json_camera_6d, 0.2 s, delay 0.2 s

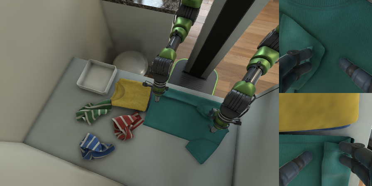R 107 -2 853, 7 21 97, 16 -97 20, 40, tips 0 -29 146, 12 28 146, -12 28 147. L 380 146 779, 10 22 97, -29 94 -18, 40, tips 0 29 146, 12 -28 147, -12 -28 147. Base. Camera 831, -5 -37 -93
{"right": {"position": [0.107, -0.002, 0.853], "rotation": [-0.984, -0.146, 0.107, 0.165, -0.966, 0.200], "gripper": 0.040, "thumb": [0.000, -0.029, 0.146], "index": [0.012, 0.028, 0.146], "middle": [-0.012, 0.028, 0.147]}, "left": {"position": [0.380, 0.146, 0.779], "rotation": [0.953, 0.261, -0.152, -0.287, 0.940, -0.183], "gripper": 0.040, "thumb": [0.000, 0.029, 0.146], "index": [0.012, -0.028, 0.147], "middle": [-0.012, -0.028, 0.147]}, "base": [0.000, 0.000, 0.000]}

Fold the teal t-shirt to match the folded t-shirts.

{"right": {"position": [0.100, 0.021, 0.844], "rotation": [-0.983, -0.144, 0.111, 0.170, -0.948, 0.271], "gripper": 0.041, "thumb": [0.000, -0.029, 0.146], "index": [0.012, 0.028, 0.146], "middle": [-0.012, 0.028, 0.147]}, "left": {"position": [0.370, 0.171, 0.769], "rotation": [0.980, 0.164, -0.115, -0.190, 0.945, -0.265], "gripper": 0.040, "thumb": [0.000, 0.029, 0.146], "index": [0.012, -0.028, 0.147], "middle": [-0.012, -0.029, 0.147]}, "base": [0.000, 0.000, 0.000]}
